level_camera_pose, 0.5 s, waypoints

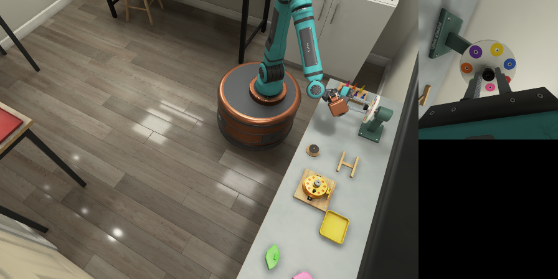R 666 1017 783, 87 0 -50, 36 -69 62, 31. Base. Camera 1952, -3 85 52, 100 3 0
R666754446587500450536431562031 B500500500

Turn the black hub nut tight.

R667754446587499451543551575031
